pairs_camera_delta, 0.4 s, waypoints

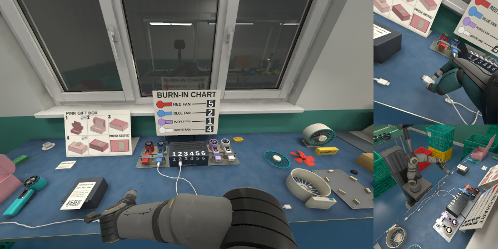R -237 324 496, -34 77 53, 13 -52 84, 5, tips 13 26 104, 13 50 105, 5 38 53. Base. Camera 617, 0 -85 -53

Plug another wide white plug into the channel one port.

position x=+71 y=-38 z=+37 rotation rx=+0.0 ry=+26.7 rz=+16.3 grip=-5 thumb thumb_x=+0 thumb_y=+9 thumb_z=-3 index index_x=+1 index_y=-9 index_z=-3 middle middle_x=+0 middle_y=+0 middle_z=+0 | base forward=+0 left=+0 turn_left=+0.0
